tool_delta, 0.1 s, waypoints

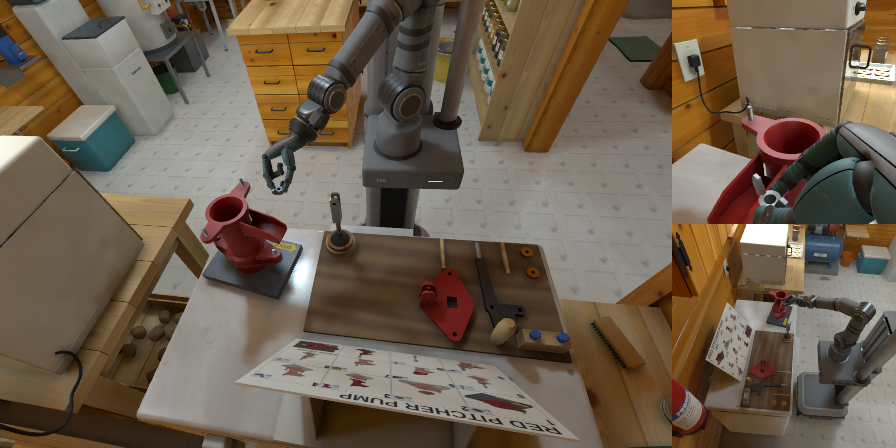R -162 463 483, -3 70 -72, -100 2 6, 4, tips 14 28 104, 13 50 105, 6 38 53. Base. Camera 722, -7 78 63, 100 9 0

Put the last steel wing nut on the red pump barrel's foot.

R445525553500500500496t500504499i501495498m500499501 B500500500
